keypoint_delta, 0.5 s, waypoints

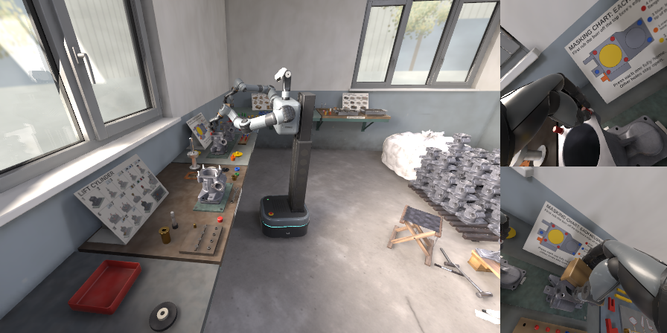R -207 341 2037, 0 100 1, -95 0 30, 42, tips 16 14 123, 26 73 125, 6 73 124, -15 73 120. L -329 515 1813, -8 100 5, 99 8 -12, 1, tips 16 -37 123, 24 -56 125, 6 -53 124, -14 -43 57. Base. Camera 722, 0 44 90, 100 1 0

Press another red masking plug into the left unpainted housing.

R497501501487500504515501495t502534491i498483496m500490497r501494498 L497504501500500499509502498t505475489i499516493m500511495r500500500 B500500500
